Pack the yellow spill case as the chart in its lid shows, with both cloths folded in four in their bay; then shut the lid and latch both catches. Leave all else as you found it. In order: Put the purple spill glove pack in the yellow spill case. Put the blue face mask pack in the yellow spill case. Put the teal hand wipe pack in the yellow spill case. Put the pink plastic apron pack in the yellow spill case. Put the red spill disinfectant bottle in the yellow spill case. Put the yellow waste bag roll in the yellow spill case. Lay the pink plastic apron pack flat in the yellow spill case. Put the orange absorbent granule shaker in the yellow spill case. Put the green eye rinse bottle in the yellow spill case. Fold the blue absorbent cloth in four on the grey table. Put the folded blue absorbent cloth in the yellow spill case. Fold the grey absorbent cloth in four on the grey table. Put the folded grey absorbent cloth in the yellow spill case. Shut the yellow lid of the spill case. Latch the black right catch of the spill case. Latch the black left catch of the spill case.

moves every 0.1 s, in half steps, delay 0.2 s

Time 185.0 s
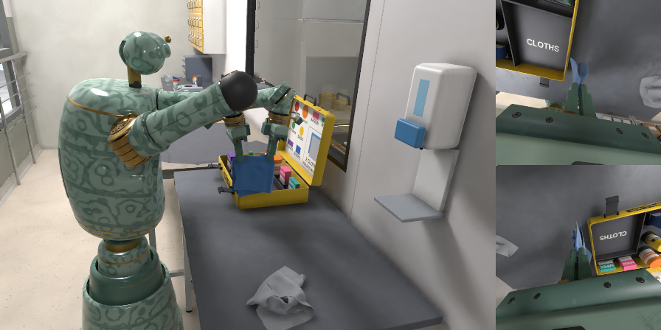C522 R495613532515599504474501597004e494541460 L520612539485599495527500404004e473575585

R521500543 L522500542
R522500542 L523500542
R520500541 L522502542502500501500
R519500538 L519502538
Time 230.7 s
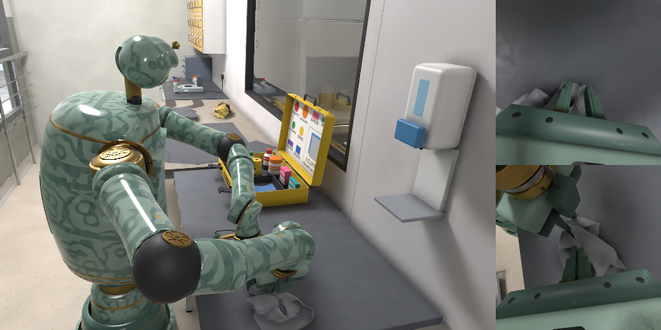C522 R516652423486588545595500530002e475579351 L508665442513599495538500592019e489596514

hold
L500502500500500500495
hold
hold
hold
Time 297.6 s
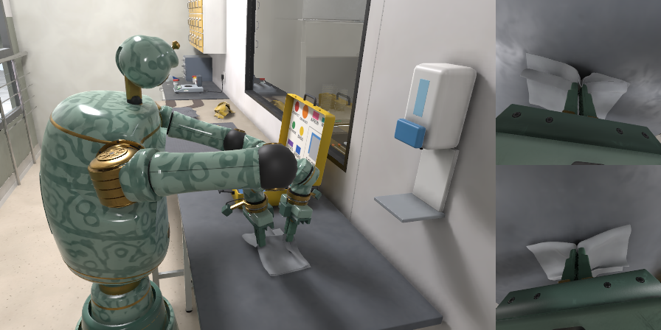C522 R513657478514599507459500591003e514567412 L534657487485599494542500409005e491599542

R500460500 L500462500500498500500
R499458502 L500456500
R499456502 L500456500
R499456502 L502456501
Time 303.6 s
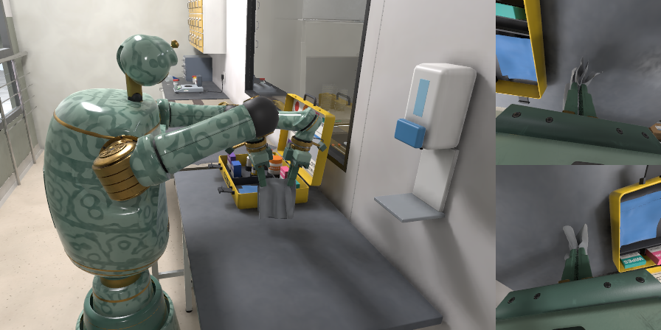C522 R513629523519598504480500598003e506552452 L536629528481598496520500402005e487584569

B497536517
B498526512
B499514506
R502498494502500501500
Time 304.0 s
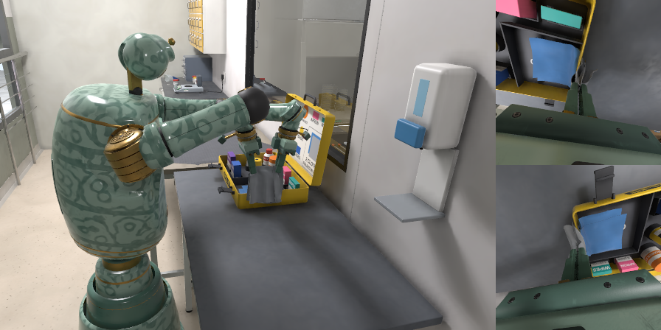C522 R506629548519598504474501597003e502552476 L528629553481598495526500403005e476584592

hold
hold
R497500501
hold
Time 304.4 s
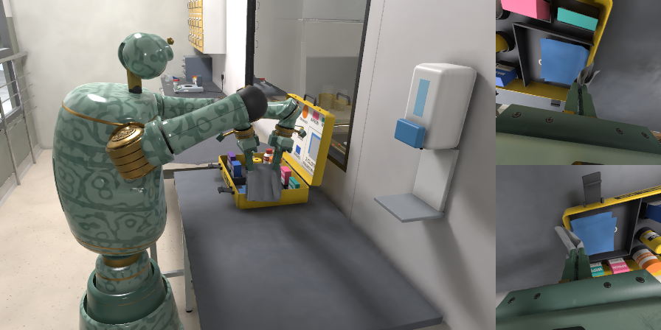C522 R504629552518598505473500596003e502552480 L526629557481598495527500404005e474584596

hold
hold
hold
hold
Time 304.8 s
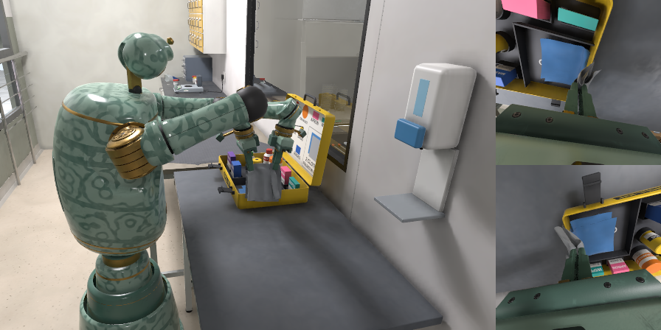C522 R504629552518598505473500596003e502552480 L526629558481598495527500404005e474584596

R499500502 L499500502
R498502506 L498502506
R495504511 L495504511
R494506515 L494506515
R492510518 L492510518
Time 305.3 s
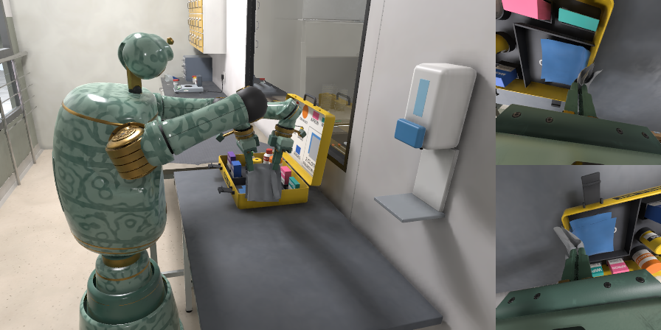C522 R504630553518598505473500596003e502553481 L526629558481598495527500404005e474584596

R491512520 L491512520
R491512520 L493512523
R493512523 L493512523
R493514523 L491514520
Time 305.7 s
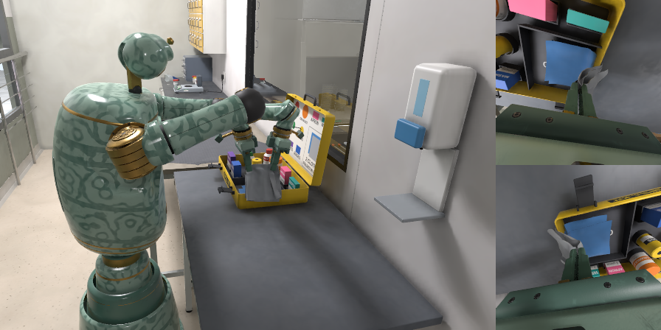C522 R503632557518598505473500596003e501555485 L525631563481598495527500404005e473586600

R491516520 L493516521
R493516521 L493516521
R495516522 L493516521
R491518520 L493518521
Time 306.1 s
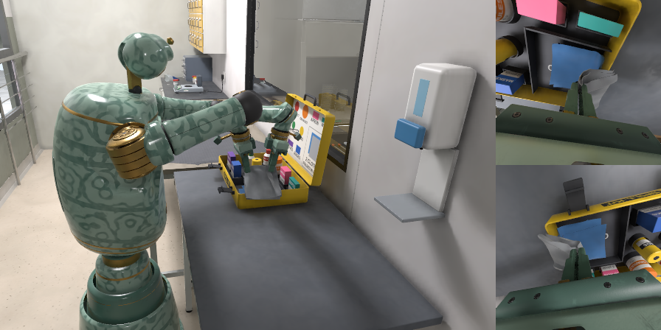C522 R501636561518598505473500596003e499557490 L523635567481598495527500404005e471588604

R492518518 L493518521
R494518519 L492518518
R495518517 L493518517
R495518517 L495520517
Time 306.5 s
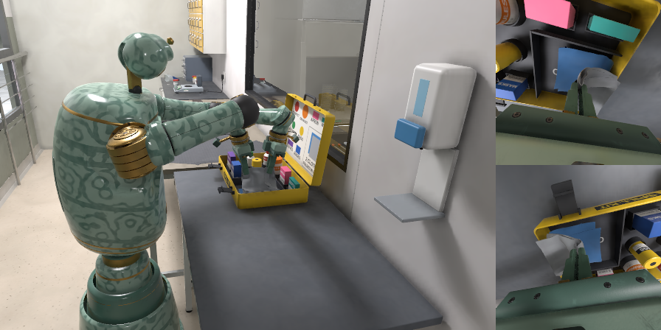C522 R500640566518598505473500596003e497561494 L522639572481598495527500404005e468591607

R496518516 L496518516
R494520515 L495518513
R495518513 L495518513
R495518513 L494520515
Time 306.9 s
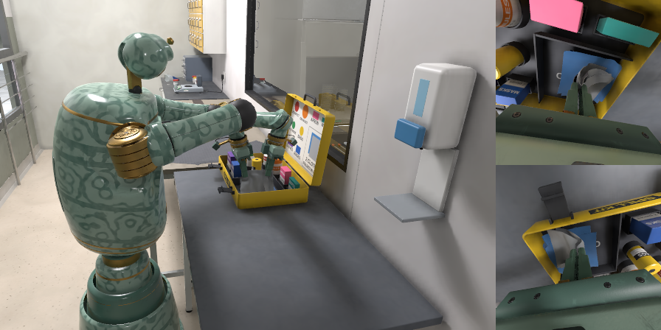C522 R499644570518598505473500596003e495565499 L521643575481598495527500404005e466594609

R495518513 L494520515
R496518514 L495518513
R495518511 L495516511
R495518511 L497518512
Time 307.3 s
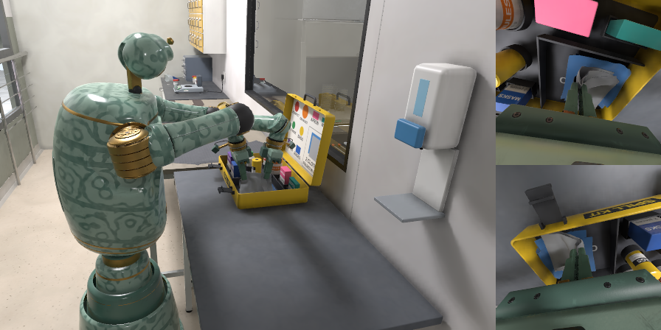C522 R498648573518598505473500596003e494568502 L520648579481598495527500404005e465597611

R495516511 L497518512
R497516512 L496516509
R496516509 L496516509
R496516509 L496516509
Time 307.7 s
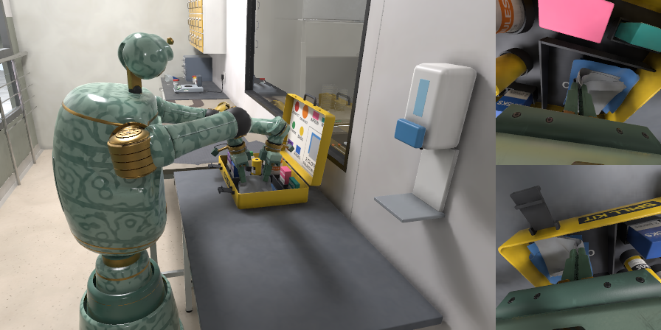C522 R497652575518598505473500596003e492572504 L520652581481598495527500404005e463600612

R497514507e497524507 L496514509
R497512507e497524507 L497512507
R498512506e496518505 L498512506
R498508504e498516504 L498508504
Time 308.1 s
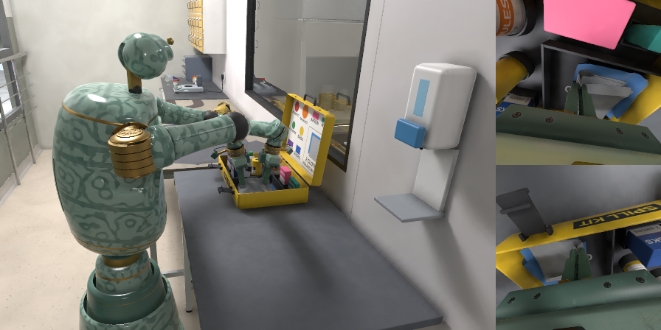C522 R497656577518598505473500596003e490576506 L519655583481598495527500404005e462602612

R498504504 L497504501
hold
hold
hold
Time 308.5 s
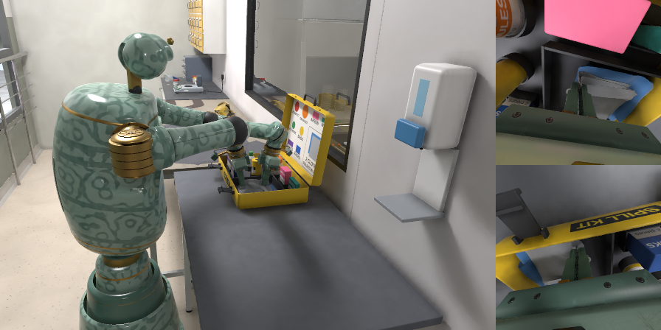C522 R497658578518598505473500596003e490579507 L519657584481598495527500404005e461603613

hold
R498500499 L499498502
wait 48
R499498502500500500510e500508500 L499500502500500500504
R498498504500500500506e500512500 L498500504
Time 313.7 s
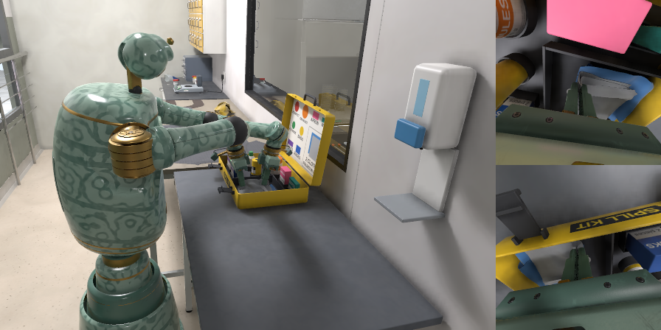C522 R496658578518598505473500596003e490579507 L519657584481598495527500404005e461603613

R498500504e499516502 L498498504500500500508
R496500505500500500507e497518501 L498498506
R496498505501500498512e498520504 L497496507501502498506
R496496505e499520502 L497496507
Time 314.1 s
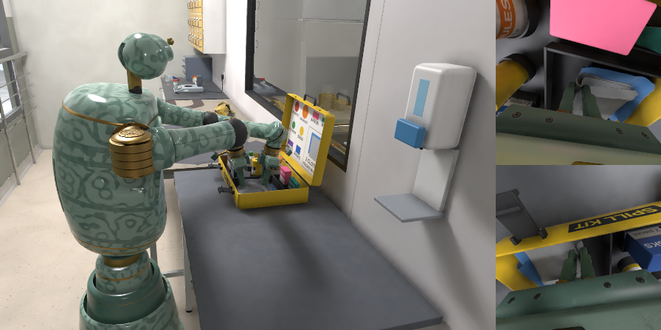C522 R496658579518598505473500596009e490581507 L519657585481598495527500404016e461603613

R497490507500500500500e497520501 L498490506
R497486507e496518505 L498484506
R495480507e497512503 L497478507
R496472505e499498502 L497472507
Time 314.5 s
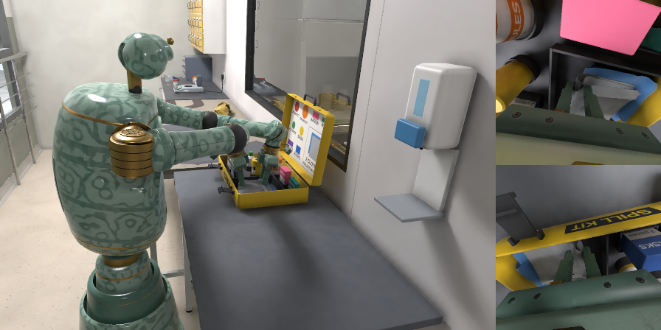C522 R496657580518598505473500596021e489585507 L518656587482598495526500404022e460602614

R496462500500500500503e504486502 L498462506
R495454496 L498454504
R494448493 L499448502
R493444491 L500442500
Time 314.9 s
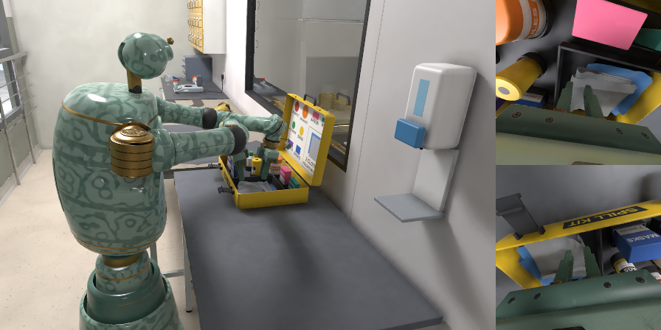C522 R495651581518598505473500596024e489585507 L518650588482598495526500404022e460599616

R492440488 L500440500
R490440487 L500438500
R492444488 L500442500
R493452491 L500450500
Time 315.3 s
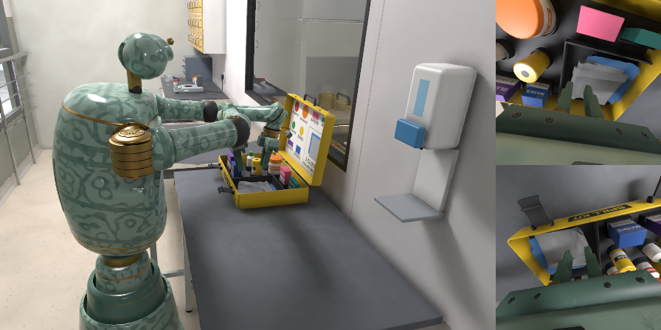C522 R494641580518598505473500596024e492578505 L518640588482598495526500403022e461591618

R494460493 L500460500
R497472497 L500474500497498501500
R499486497 L500484500
L500492500500500500500
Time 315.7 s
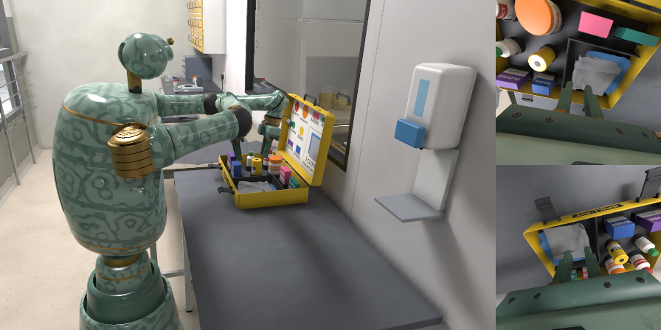C522 R492628578518598505473500596024e493570503 L518627588482598495526500404022e462584618

hold
hold
B498502500
R498498499 B492508500
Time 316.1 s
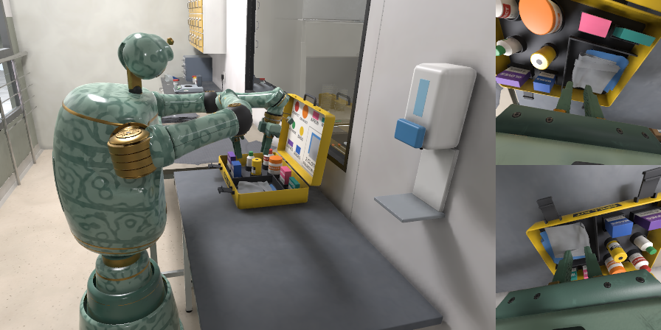C522 R492626577518598505473500596024e493569503 L518625589482598495527500404022e462583618

B483516500
B476522500
R493498501 B472525500
B471526499
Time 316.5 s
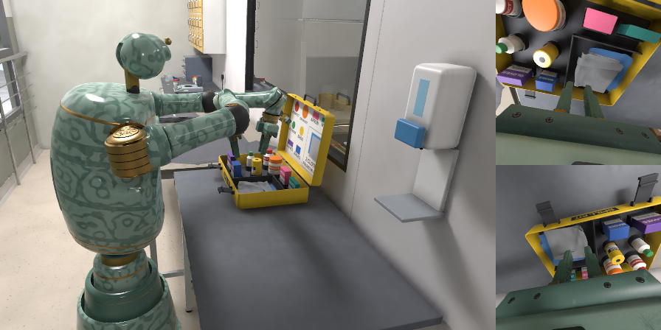C522 R489627579518598505473500596024e488569505 L514626591482598495527500404022e457583621

B473525499
B479519500
B487512500
hold
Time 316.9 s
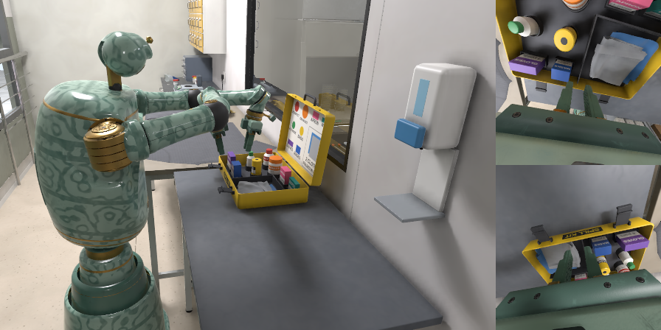C522 R475626586518598505473500596024e474569512 L501625597482598495527500404022e443583628

hold
hold
hold
hold
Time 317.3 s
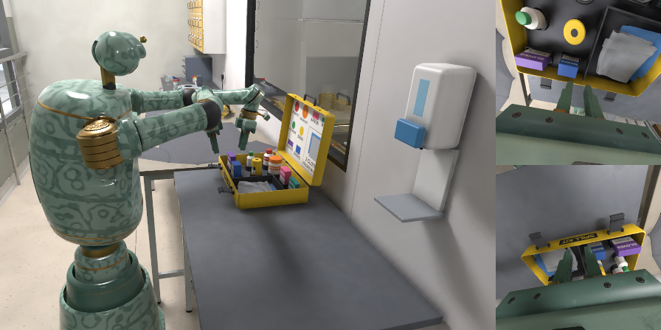C522 R469626589518598505473500596024e470569514 L495625600482598495527500404022e439583630

hold
hold
R501498492 L500496500500498500500
R501494483500502500496 L500490500500496500503
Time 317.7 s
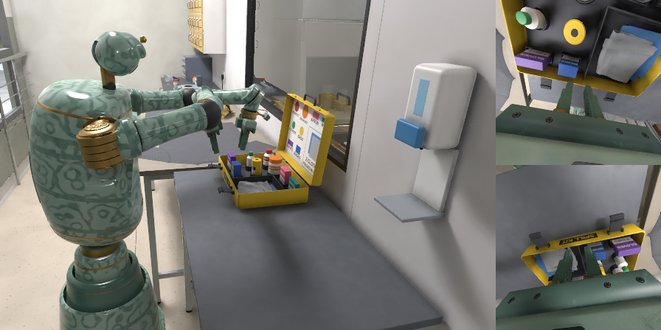C522 R469626589518598505473500596024e470569514 L495625600482598495527500404022e439583630

R503492467500504500500 L503482499501494498500
R507490453500506500495 L506476500501492498500
R510486439500508500500 L508470501501490498500
R511482428499510502495 L508468501501488498500
